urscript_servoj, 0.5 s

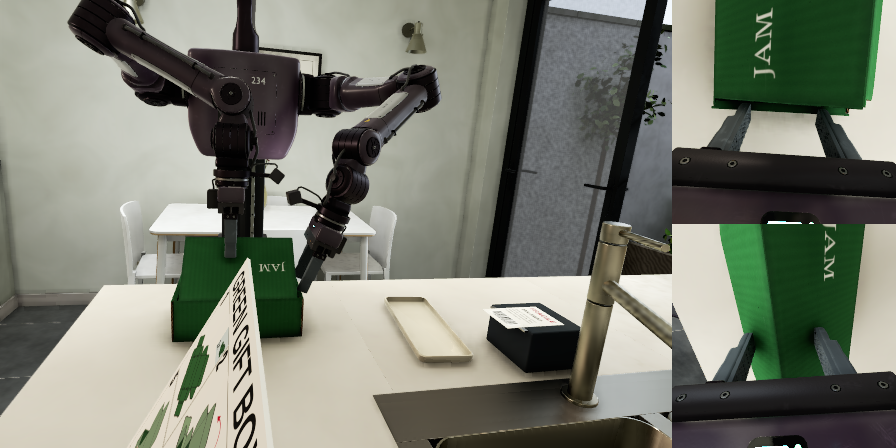R joints 107 11 -119 95 -62 9 83, 477 -18 142, 9 0 -100, 100 1 9, 63. L joints 97 39 -123 93 -43 16 57, 507 121 87, 1 -38 -92, -100 1 -1, 69. Torso joints 886. Base. Camera 1302 9 388, -95 21 -22, 20 98 7
servoj([1.8684, 0.1853, -2.0835, 1.6620, -1.0816, 0.1568, 1.4542]) # right
rq_move(110) # right
servoj([1.6923, 0.6815, -2.1410, 1.6275, -0.7421, 0.2862, 0.9871]) # left
rq_move(95) # left
set_torso([0.886])
set_base([0.000, 0.000, 0.0000])

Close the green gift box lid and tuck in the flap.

servoj([1.8790, 0.1861, -2.1163, 1.7632, -1.0348, -0.0513, 1.5446]) # right
rq_move(117) # right
servoj([1.6813, 0.6680, -2.1460, 1.6144, -0.7431, 0.2831, 0.9896]) # left
rq_move(94) # left
set_torso([0.885])
set_base([0.000, 0.000, 0.0002])
